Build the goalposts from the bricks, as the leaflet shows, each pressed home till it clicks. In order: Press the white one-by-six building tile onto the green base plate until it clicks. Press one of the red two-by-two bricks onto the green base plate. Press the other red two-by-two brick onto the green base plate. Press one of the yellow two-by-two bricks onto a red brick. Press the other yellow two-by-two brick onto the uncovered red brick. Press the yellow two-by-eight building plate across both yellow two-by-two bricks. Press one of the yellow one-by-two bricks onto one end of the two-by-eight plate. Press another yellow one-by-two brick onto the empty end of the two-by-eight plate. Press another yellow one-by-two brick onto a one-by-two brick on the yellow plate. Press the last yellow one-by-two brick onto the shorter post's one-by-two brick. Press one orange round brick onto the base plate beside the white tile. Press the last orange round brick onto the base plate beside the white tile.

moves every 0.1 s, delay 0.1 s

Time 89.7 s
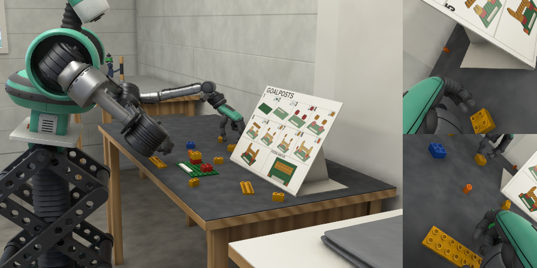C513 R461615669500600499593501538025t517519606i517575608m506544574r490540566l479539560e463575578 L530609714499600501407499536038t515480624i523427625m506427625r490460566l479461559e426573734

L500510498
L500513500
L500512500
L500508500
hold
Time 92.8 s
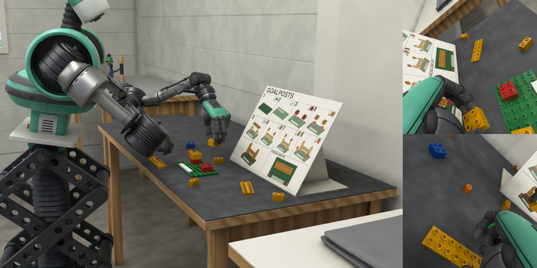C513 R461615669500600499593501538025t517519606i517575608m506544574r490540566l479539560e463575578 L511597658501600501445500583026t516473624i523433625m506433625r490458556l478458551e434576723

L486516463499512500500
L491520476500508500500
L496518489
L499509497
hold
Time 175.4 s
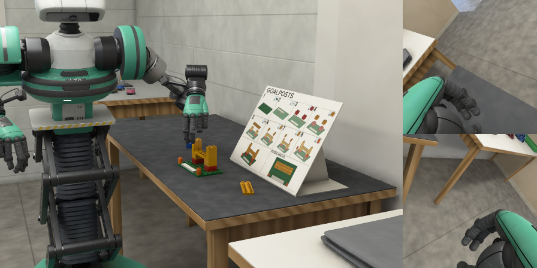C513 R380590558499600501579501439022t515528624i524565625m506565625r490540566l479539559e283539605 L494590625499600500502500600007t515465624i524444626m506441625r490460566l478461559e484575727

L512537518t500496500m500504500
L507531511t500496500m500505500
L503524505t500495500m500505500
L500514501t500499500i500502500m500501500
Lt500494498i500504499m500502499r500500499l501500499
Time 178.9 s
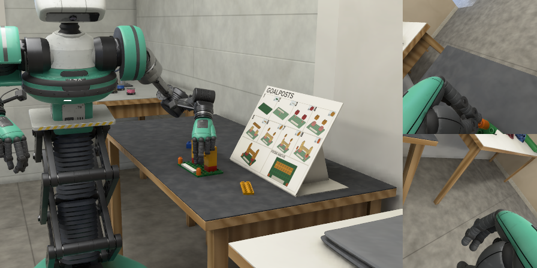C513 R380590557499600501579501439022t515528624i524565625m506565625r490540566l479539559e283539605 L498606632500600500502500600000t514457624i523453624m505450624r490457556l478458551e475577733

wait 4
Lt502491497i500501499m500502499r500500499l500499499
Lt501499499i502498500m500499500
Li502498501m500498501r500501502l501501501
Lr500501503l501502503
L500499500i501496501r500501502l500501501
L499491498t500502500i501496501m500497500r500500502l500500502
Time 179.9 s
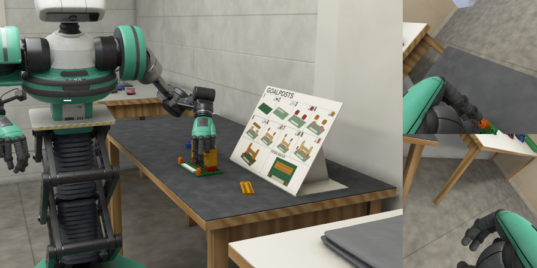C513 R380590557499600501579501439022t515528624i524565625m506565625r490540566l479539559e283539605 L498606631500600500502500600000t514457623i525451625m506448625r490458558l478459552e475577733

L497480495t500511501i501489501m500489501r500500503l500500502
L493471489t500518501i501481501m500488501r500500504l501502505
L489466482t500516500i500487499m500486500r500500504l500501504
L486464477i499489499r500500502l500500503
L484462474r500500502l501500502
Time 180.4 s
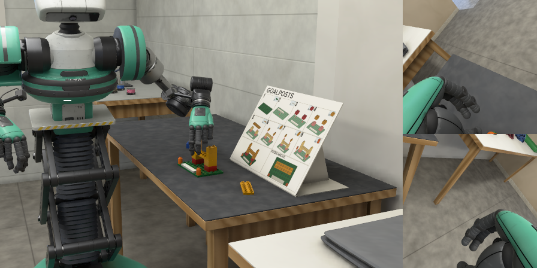C513 R380590558499600501579501439022t515528624i524565625m506565625r490540566l479539559e283539605 L496595627500600500502500600023t514473624i525435626m506435626r490458562l478461557e482576728

L484463474t501500501i499497500m501499500
L485466475t501500501
L488471480r500501501l500500501
L491477485
L495487491r500501501
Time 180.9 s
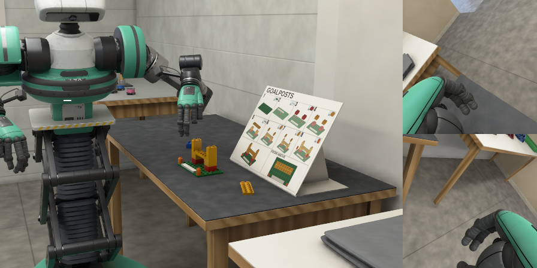C513 R380590557499600501579501439022t515528624i524565625m506565625r490540566l479539559e283539605 L488577614500600500502500600031t515476625i524431626m507430625r490458565l479461559e498568712

L498495496r500501501
hold
hold
hold
hold
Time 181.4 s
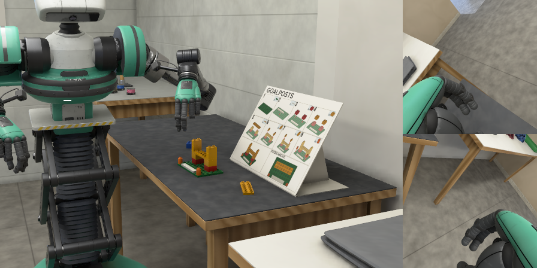C513 R381590558499600501579501439022t515528624i524565625m506565625r490540566l479539559e283539605 L487574612500600500502500600031t515476625i524431626m507431625r490460566l478461560e500566709

hold
hold
hold
hold
hold
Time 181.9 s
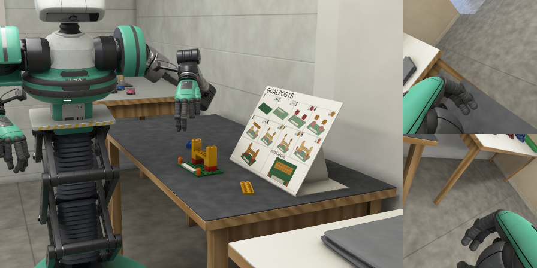C513 R380590557499600501579501439022t515528624i524565625m506565625r490540566l479539559e283539605 L487574612500600500502500600031t515476625i524431626m507431625r490460566l478461560e500566709

done
